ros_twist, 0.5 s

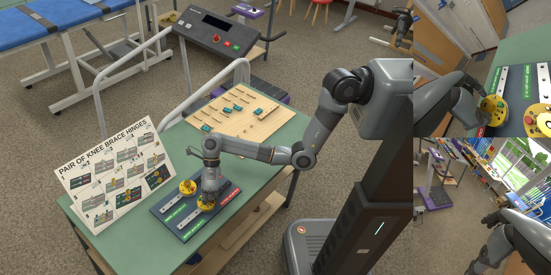R 471 -153 476, 0 -1 -100, 94 -34 0, 96, tips 17 -13 122, 29 106 123, 6 107 125, -18 107 121. L -72 668 89, 0 0 -100, 100 1 0, 19, tips 16 -21 123, 26 -71 125, 6 -44 75, -13 -40 66. Base. Camera -823 680 1142, 72 -1 -70, -1 -100 0

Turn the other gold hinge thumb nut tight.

right_twist: {linear: {x: 0.000, y: 0.000, z: 0.000}, angular: {x: 0.00, y: 0.00, z: 0.00}}
right_gripper: {position: 0.096}
right_thumb: {thumb_x: 0.000, thumb_y: 0.000, thumb_z: 0.000}
right_index: {index_x: 0.000, index_y: 0.000, index_z: 0.000}
right_middle: {middle_x: 0.000, middle_y: 0.000, middle_z: 0.000}
right_ring: {ring_x: 0.000, ring_y: 0.000, ring_z: 0.000}
left_twist: {linear: {x: -0.001, y: 0.000, z: 0.000}, angular: {x: -0.01, y: 0.02, z: -0.18}}
left_gripper: {position: 0.012}
left_thumb: {thumb_x: 0.001, thumb_y: -0.007, thumb_z: 0.000}
left_index: {index_x: 0.000, index_y: 0.015, index_z: 0.000}
left_middle: {middle_x: 0.000, middle_y: 0.000, middle_z: 0.000}
left_ring: {ring_x: 0.000, ring_y: 0.000, ring_z: 0.000}
cmd_vel: {linear: {x: 0.000, y: 0.000}, angular: {z: 0.000}}
